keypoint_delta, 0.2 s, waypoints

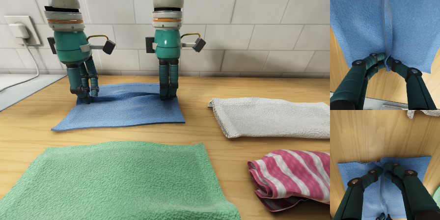R 5 164 332, 0 100 -2, 11 -2 -99, 1, tips 0 -13 146, 12 5 147, -12 5 147. L -196 164 321, -5 100 3, 12 3 -99, 1, tips 0 12 146, 12 -6 147, -12 -6 147. Base. Head 0 33. Camera 1064, 0 54 84, 100 0 0

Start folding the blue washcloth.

R500499503500500503501499495t500499498i500508499m500507498 L499502498499500507500501498t500485493i500512495m500513494 B499500500
